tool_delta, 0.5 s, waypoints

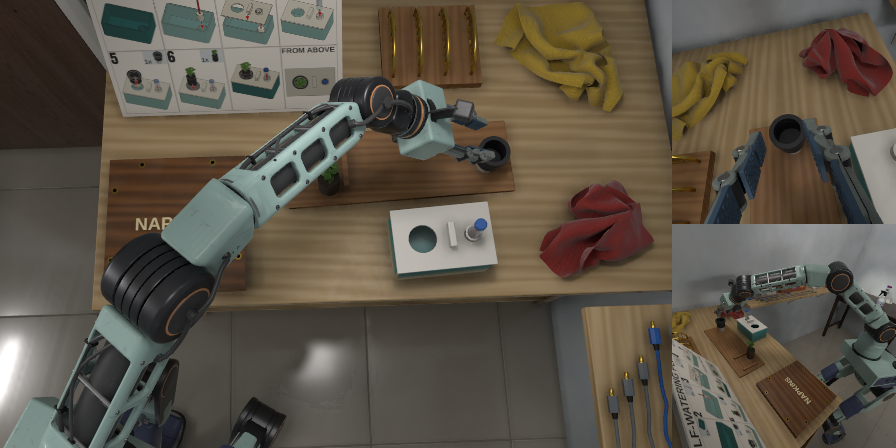R 231 946 383, 70 71 11, 15 -1 -99, 46. Base. Camera 1105, 0 97 25, 100 0 0

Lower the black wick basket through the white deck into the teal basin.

R491498533501500500531 B500500500
